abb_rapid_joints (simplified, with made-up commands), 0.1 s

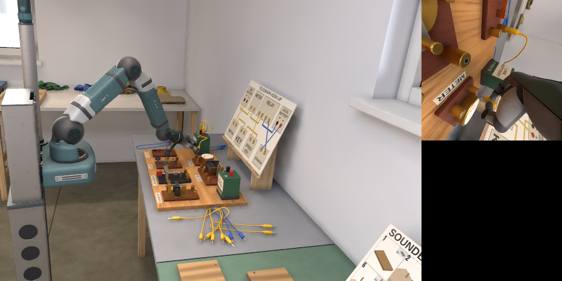R joints -19 43 112 -43 -75, 684 189 86, 84 -32 -44, 34 94 -4, 1, tips 20 35 106, 19 56 108, 6 45 62. Torso joints 649. Base. Camera 0 -1443 755, 39 86 -33, 92 -39 7
MoveAbsJ [-19.4,43.5,111.6,-42.8,-75.3], v10, fine, tool0;
g_MoveTo 0.6;
Set_thumb [20.0,34.9,106.2];
Set_index [18.6,55.5,108.4];
Set_middle [6.5,45.5,62.0];
Set_torso [649.0];
Set_base [0.0,0.0,0.0];

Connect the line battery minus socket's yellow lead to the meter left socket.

MoveAbsJ [-19.4,43.9,111.4,-43.1,-75.3], v20, fine, tool0;
g_MoveTo 0.0;
Set_thumb [21.2,46.9,99.7];
Set_index [20.2,45.4,102.3];
Set_middle [6.5,45.4,61.8];
Set_base [0.1,0.0,0.0];
